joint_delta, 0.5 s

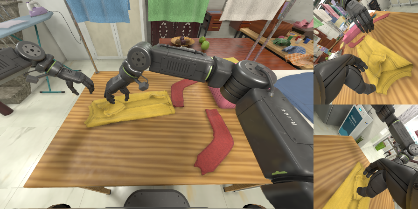R joints 93 10 -83 90 102 -58 -28, 446 149 921, 13 7 -99, -22 97 4, 36, tips 13 15 104, 18 63 105, 4 64 105, -11 64 102, -23 66 92. L joints 106 64 -108 80 132 -73 -70, 524 336 892, 0 0 -100, -21 98 0, 46, tips 13 -10 105, 17 -68 106, 4 -68 105, -10 -69 102, -23 -71 91. Torso joints 578. Base. Head 0 48. Camera 132 2 1247, 67 0 -75, 0 -100 0

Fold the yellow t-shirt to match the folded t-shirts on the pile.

R511486499488552453537501t500500500i500500500m499500500l500500500 L501500501500500499501499t500500500i500500500m500499500r499500501l500500500 T499 B500500500
